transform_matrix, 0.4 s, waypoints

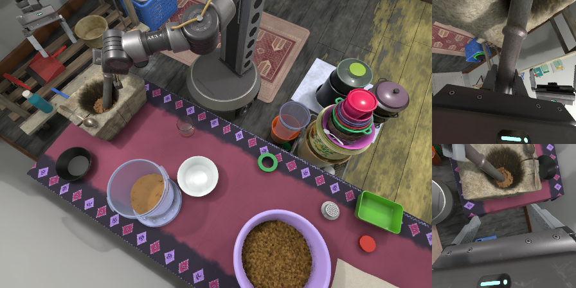R 759 -106 957, 10 51 -85, 93 27 27, 110. L 645 24 928, -8 -79 -60, 78 -42 46, 29. Base. Camera 752 748 1614, -23 -26 -94, -74 67 0
right matrix: -0.366 0.925 0.102 0.759 0.815 0.266 0.515 -0.106 0.449 0.271 -0.851 0.957; gripper: 0.110
left matrix: 0.617 0.783 -0.077 0.645 0.436 -0.422 -0.795 0.024 -0.655 0.457 -0.602 0.928; gripper: 0.029
base: 0.000 0.000 0.000

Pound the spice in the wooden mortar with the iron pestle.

right matrix: -0.366 0.925 0.101 0.758 0.816 0.266 0.513 -0.105 0.448 0.270 -0.852 0.957
left matrix: 0.827 0.534 0.178 0.593 0.488 -0.523 -0.699 0.013 -0.280 0.664 -0.693 0.906; gripper: 0.019
